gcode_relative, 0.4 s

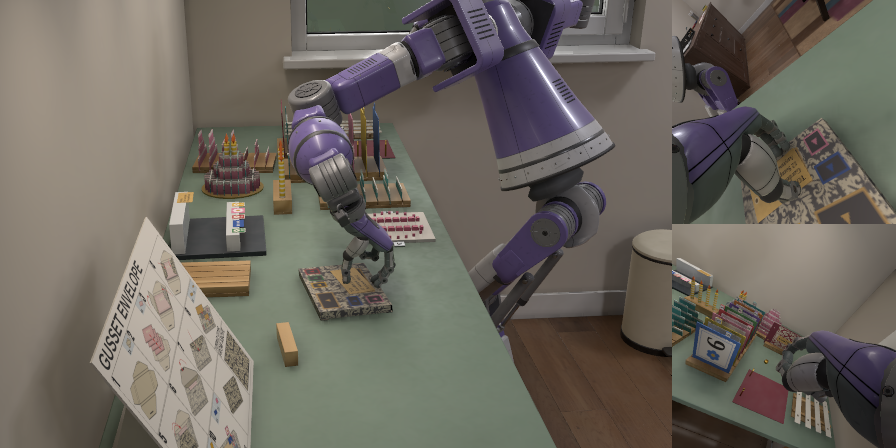R 394 -279 282, 2 14 -99, 81 58 10, 0, tips 33 78 94, 29 110 121, 5 40 64, -10 38 59. L 8 585 39, 25 7 -96, 58 79 21, 44, tips 15 -17 124, 23 -77 125, 6 -76 125, -10 -40 66. Base. Camera -805 1774 730, 55 -75 -37, -81 -59 -1

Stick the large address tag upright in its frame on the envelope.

T2 G91 G1 X3.2 Y4.0 Z0.2 A0.0 B0.0 C0.0 S44.1
